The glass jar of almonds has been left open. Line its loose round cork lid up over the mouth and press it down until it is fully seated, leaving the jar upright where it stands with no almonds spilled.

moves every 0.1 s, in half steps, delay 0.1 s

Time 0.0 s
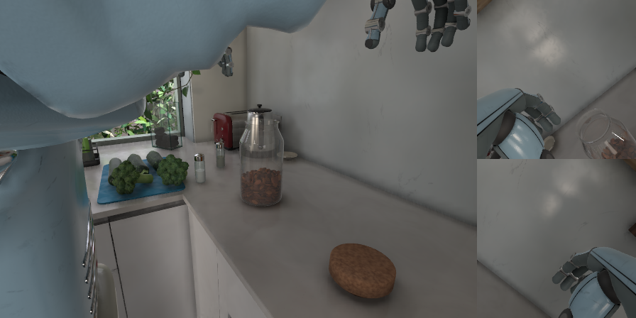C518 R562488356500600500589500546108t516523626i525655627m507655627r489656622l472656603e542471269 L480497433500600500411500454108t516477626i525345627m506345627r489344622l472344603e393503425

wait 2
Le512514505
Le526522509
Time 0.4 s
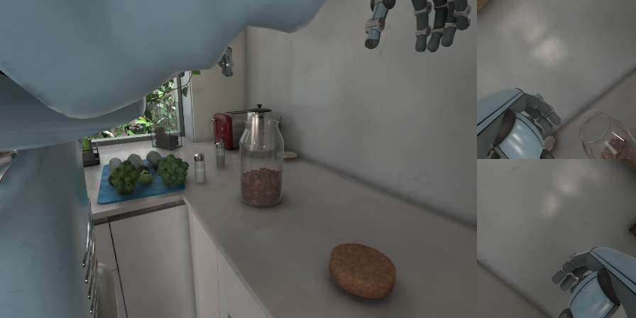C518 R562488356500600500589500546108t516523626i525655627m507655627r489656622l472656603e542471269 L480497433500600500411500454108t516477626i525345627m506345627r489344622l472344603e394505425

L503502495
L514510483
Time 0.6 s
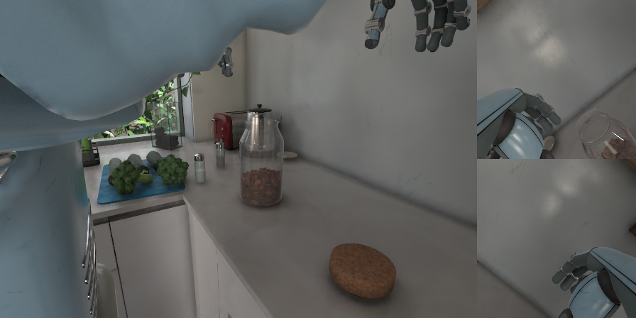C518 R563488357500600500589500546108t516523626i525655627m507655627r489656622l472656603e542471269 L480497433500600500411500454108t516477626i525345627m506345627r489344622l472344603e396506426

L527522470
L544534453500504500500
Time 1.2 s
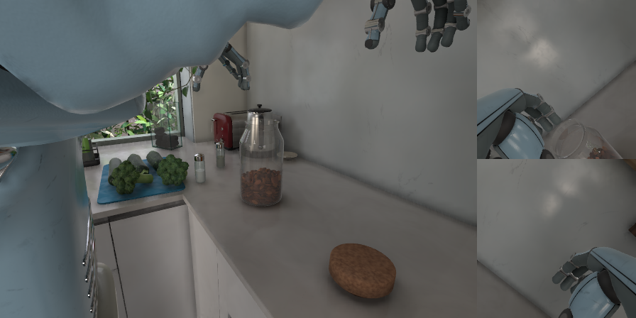C518 R563488356500600500589500546108t516523626i525655627m507655627r489656622l472656603e542471269 L495509418499600501409499459108t516477626i525345627m506345627r489344622l472344603e399497427

L566550429499516498500e553490516
L569548429497518497500e579526523
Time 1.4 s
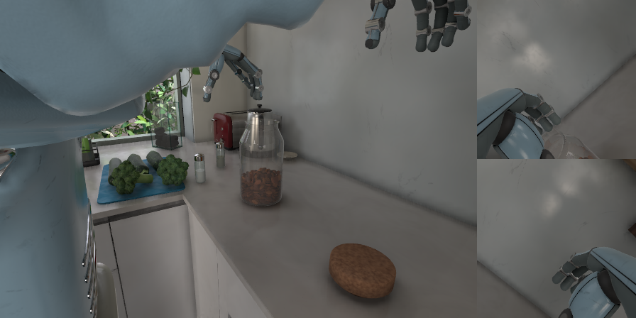C518 R562488356500600500589500546108t516523626i525655627m507655627r489656622l472656603e542471270 L501514410499600501407499463108t516477626i525345627m506345627r489344622l472344603e405495428

L570548428497518497500
L571550425500520497500
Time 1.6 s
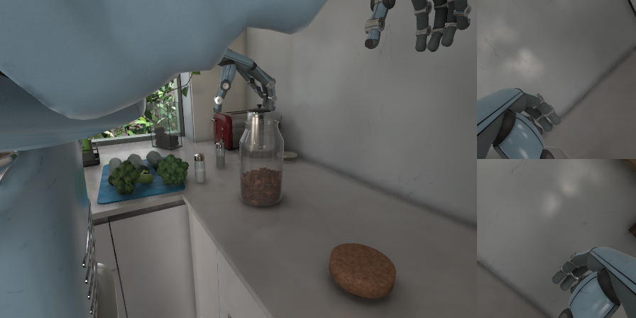C518 R562488357500600500589500546108t516523626i525655627m507655627r489656622l472656603e542471269 L509520402499600500405499469108t516477626i525345627m506345627r489344622l472344603e415500431

L568550425500520497500
L568550425499520498500
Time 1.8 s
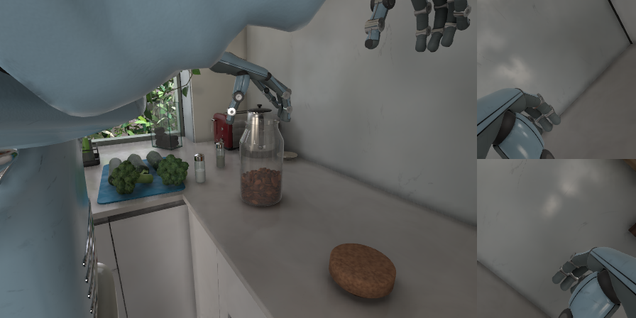C518 R563488357500600500589500546108t516523626i525655627m507655627r489656622l472656603e542471269 L516525394500600500403500477108t516477626i525345627m506345627r489344622l472344603e426506431

L567550428500520500500
L567552428500520500500
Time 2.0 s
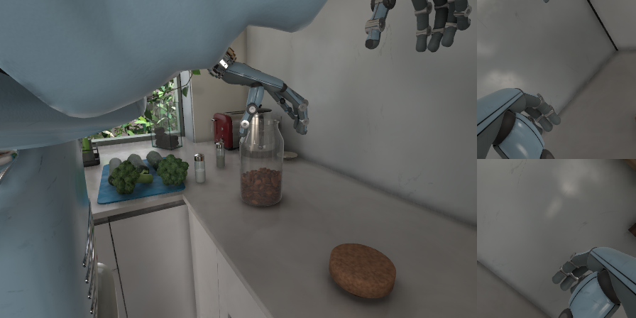C518 R563488356500600500589500546108t516523626i525655627m507655627r489656622l472656603e542471269 L523531387499600500401499484108t516477626i525345627m506345627r489344622l472344603e437512429

L567552428499518498500
L566554429500516497500
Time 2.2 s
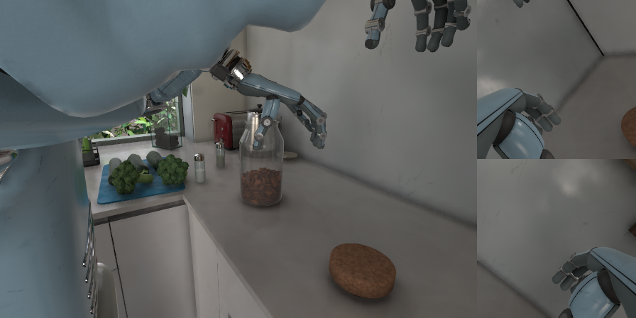C518 R563488357500600500589500546108t516523626i525655627m507655627r489656622l472656603e542471269 L531537379499600500400499491108t516477626i525345627m506345627r489344622l472344603e446517427

L566556432500516497500
L566560432499514498500
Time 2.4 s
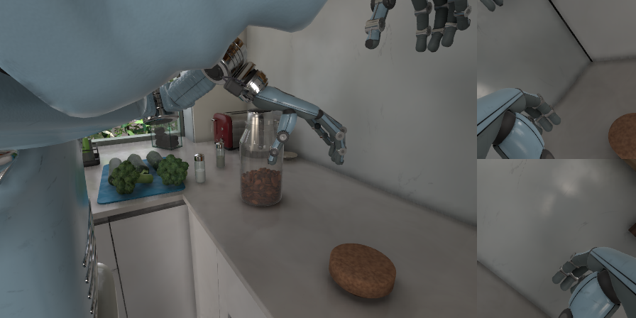C518 R563488356500600500589500546108t516523626i525655627m507655627r489656622l472656603e542471269 L538542371499600501400499497108t516477626i525345627m506345627r489344622l472344603e454522423

L564562433499510498500
L560566437500508497500
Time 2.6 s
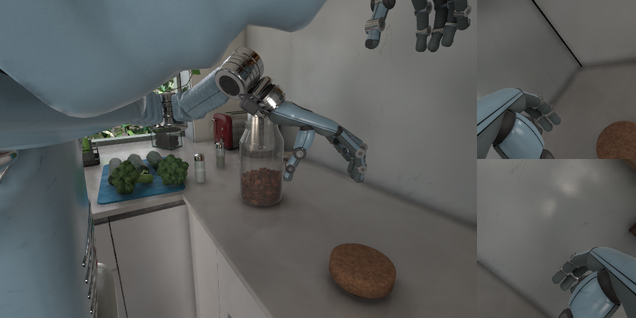C518 R563488357500600500589500546108t516523626i525655627m507655627r489656622l472656603e542471269 L545549364499600500400499502108t516477626i525345627m506345627r489344622l472344603e460527418

L553570442
L542572454499502498500
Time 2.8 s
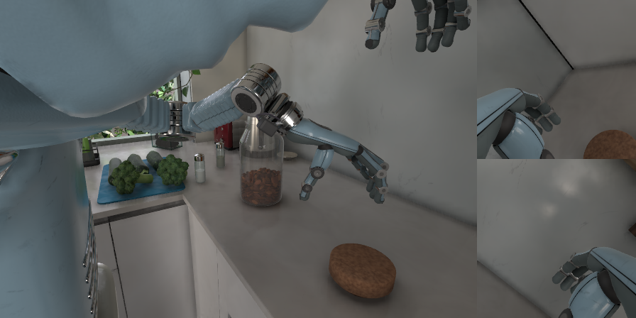C518 R563488356500600500589500546108t516523626i525655627m507655627r489656622l472656603e542471269 L551556357499600500400499504108t516477626i525345627m506345627r489344622l472344603e465532412

L530568467
L517554483
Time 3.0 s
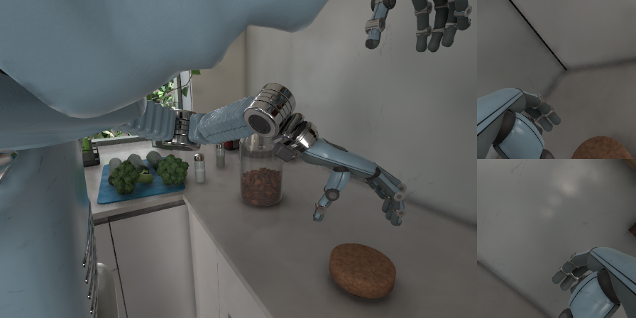C518 R563488356500600500589500546108t516523626i525655627m507655627r489656622l472656603e542471269 L555564353499600500400499505108t516477626i525345627m506345627r489344622l472344603e467536408

L506538495
L502518499
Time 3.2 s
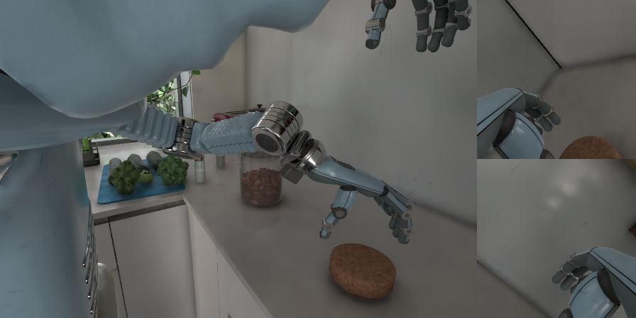C518 R563488356500600500589500546108t516523626i525655627m507655627r489656622l472656603e542471269 L557569351499600500400499505108t516477626i525345627m506345627r489344622l472344603e467539407

hold
L500500500
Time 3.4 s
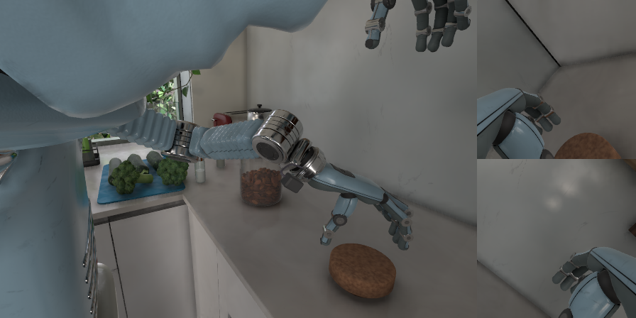C518 R563488357500600500589500546108t516523626i525655627m507655627r489656622l472656603e542471269 L557571351500600500400500505108t516477626i525345627m506345627r489344622l472344603e467539407

hold
L500504500
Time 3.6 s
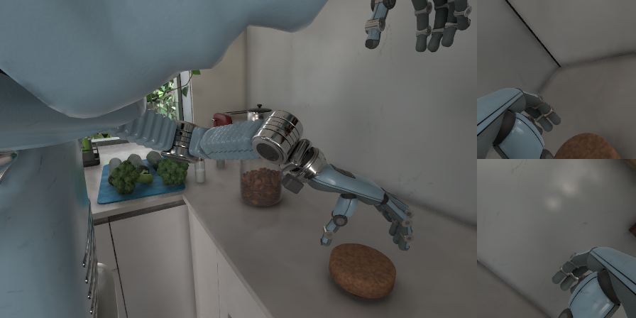C518 R563488356500600500589500546108t516523626i525655627m507655627r489656622l472656603e542471269 L557571351500600500400500505108t516477626i525345627m506345627r489344622l472344603e467539407

L503516500
L503528500e496508498
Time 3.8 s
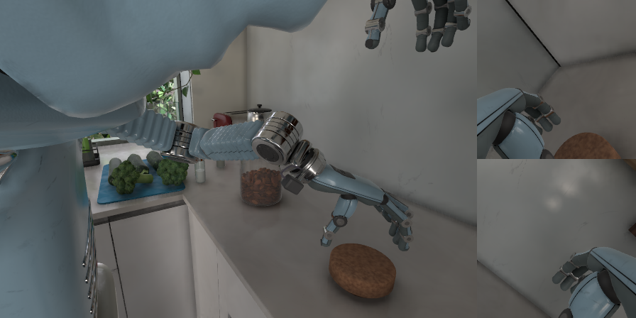C518 R563488356500600500589500546108t516523626i525655627m507655627r489656622l472656603e542471269 L557573351500600500400500505108t516477626i525345627m506345627r489344622l472344603e466540407

L503538500e493512498
L501544502
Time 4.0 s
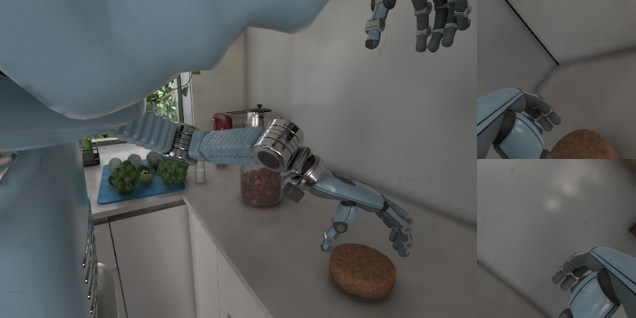C518 R563488356500600500589500546108t516523626i525655627m507655627r489656622l472656603e542471269 L558577351500600500400500505108t516477626i525345627m506345627r489344622l472344603e466541406

L500540500
L500532500
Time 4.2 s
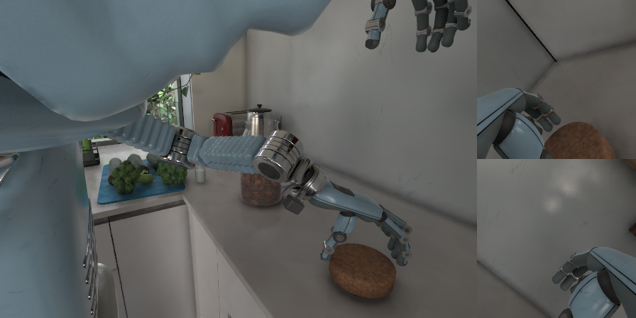C518 R563488356500600500589500546108t516523626i525655627m507655627r489656622l472656603e542471269 L558581351500600500400500505108t516477626i525345627m506345627r489344622l472344603e465543406

L500524500
L500516500
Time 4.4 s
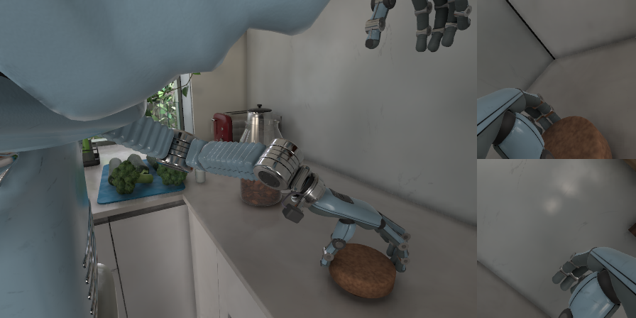C518 R563488356500600500589500546108t516523626i525655627m507655627r489656622l472656603e542471269 L558584351500600500400500505108t516477626i525345627m506345627r489344622l472344603e464545405

hold
L499502498
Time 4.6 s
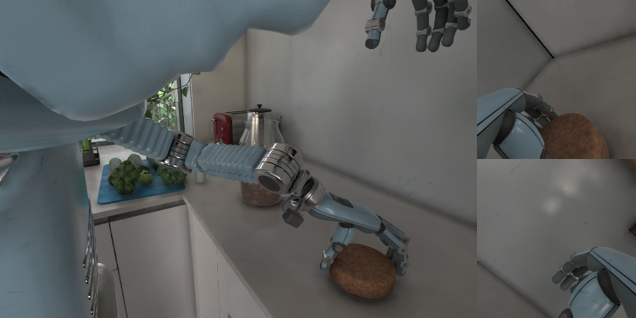C518 R563488356500600500589500546108t516523626i525655627m507655627r489656622l472656603e542471269 L558585351500600500400500505108t516477626i525345627m506345627r489344622l472344603e464545405

hold
hold
Li500503500m500507501r500505501
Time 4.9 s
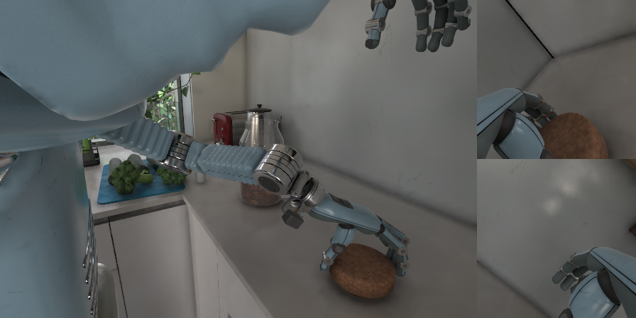C518 R563488356500600500589500546108t516523626i525655627m507655627r489656622l472656603e542471269 L558585351500600500400500505108t516477626i525345627m506345627r489344622l472344603e464545405

Li501511504m500511502r500510503
Lm500511502r500510503
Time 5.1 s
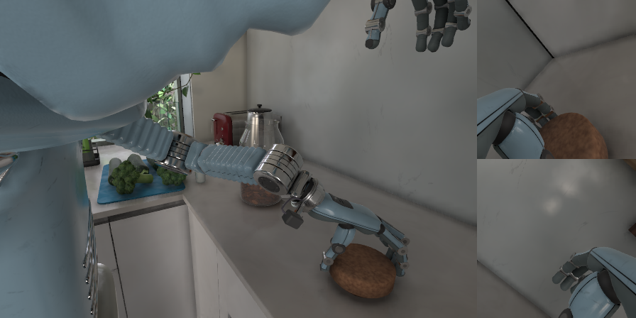C518 R563488356500600500589500546108t516523626i525655627m507655627r489656622l472656603e542471269 L558585351500600500400500505108t516477626i525348628m506350628r489349623l472344603e464545405

Li501511503m501511502r500510503
Li500507501m501511501r500509502
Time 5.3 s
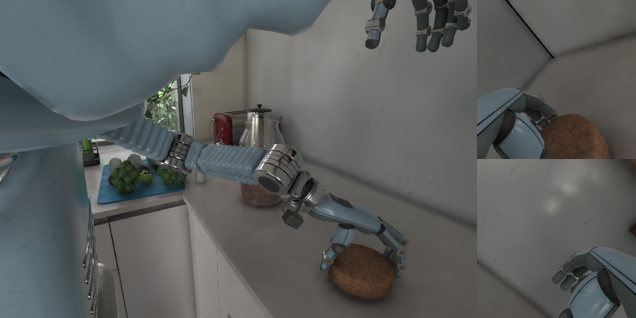C518 R563488356500600500589500546108t516523626i525655627m507655627r489656622l472656603e542471269 L558585351500600500400500505107t516478626i526354631m507355629r489355626l472344603e464545405

Li500508502m501511501r500507501
Li500510502m501511501r500505500
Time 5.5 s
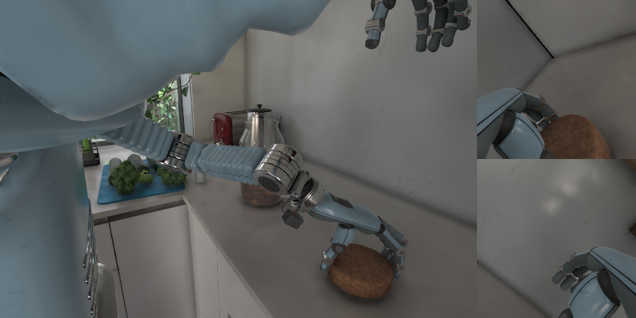C518 R563488356500600500589500546108t516523626i525655627m507655627r489656622l472656603e542471269 L558585351500600500400500505105t517478626i526356631m507356629r489361627l472344603e464545405

Li500511502m500510501r500504499
Li499510502
Lr500504499
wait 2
